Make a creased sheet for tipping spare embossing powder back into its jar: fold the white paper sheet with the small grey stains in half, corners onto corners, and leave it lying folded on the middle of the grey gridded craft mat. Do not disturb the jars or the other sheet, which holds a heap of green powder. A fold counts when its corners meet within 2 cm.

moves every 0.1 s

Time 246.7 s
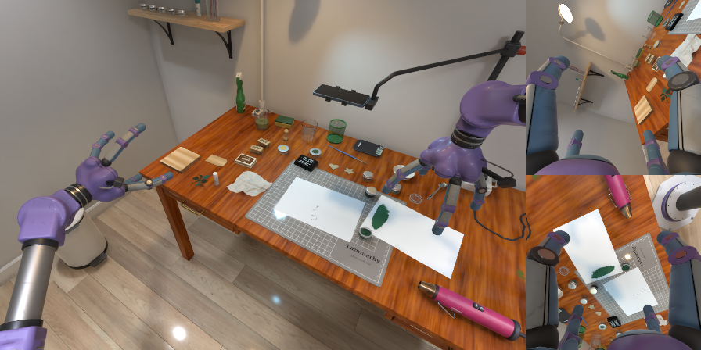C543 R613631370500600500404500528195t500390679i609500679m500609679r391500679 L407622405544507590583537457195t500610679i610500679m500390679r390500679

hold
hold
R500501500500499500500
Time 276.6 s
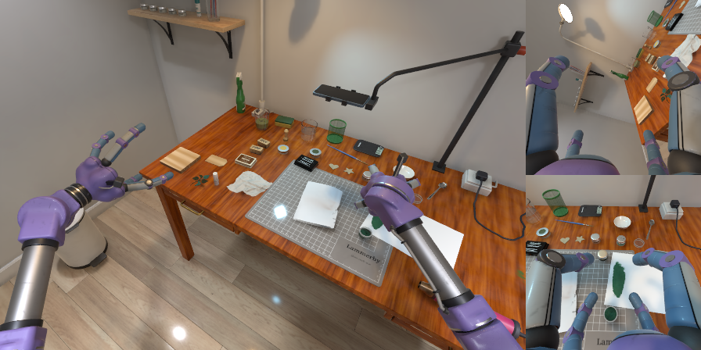C543 R598654394540564565536554424099t500440679i559500679m500559679r441500679 L407622405544507590583537457195t500610679i610500679m500390679r390500679

done
